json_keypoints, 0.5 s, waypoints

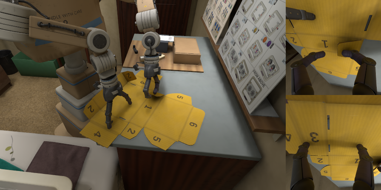R 483 -115 16, 18 3 -98, -17 99 0, 126, tips 0 -75 146, 0 74 147. L 539 32 36, 25 -24 -94, -17 94 -29, 40, tips 0 29 132, 0 -28 131. Base. Camera 844 -422 535, -46 58 -67, 78 62 1
{"right": {"points": [461.3, -118.8, 133.6, 495.2, -186.6, 15.4, 470.8, -42.5, 16.0], "thumb": [0.0, -74.5, 146.2], "index": [0.0, 73.8, 146.7]}, "left": {"points": [509.6, 60.5, 149.1, 533.9, 60.0, 27.8, 544.0, 3.3, 45.0], "thumb": [0.0, 29.0, 131.8], "index": [0.0, -27.6, 130.5]}, "base": [0.0, 0.0, 0.000]}

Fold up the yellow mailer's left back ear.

{"right": {"points": [457.4, -117.3, 121.9, 491.1, -185.8, 6.7, 466.6, -51.2, 0.9], "thumb": [0.0, -71.5, 147.2], "index": [0.0, 51.0, 152.8]}, "left": {"points": [512.0, 41.4, 128.1, 536.0, 48.6, 7.0, 546.8, -9.4, 20.7], "thumb": [0.0, 29.2, 130.8], "index": [0.0, -27.7, 130.4]}}
